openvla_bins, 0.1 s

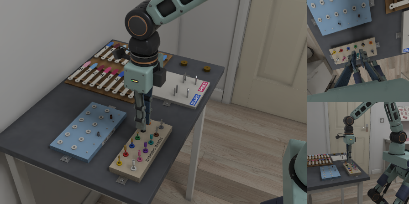R -26 46 918, -3 79 62, 42 -55 72, 14. Base. Camera 686, 2 -79 -61

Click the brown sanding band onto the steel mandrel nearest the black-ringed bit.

116 121 136 128 128 128 26 128 128 128
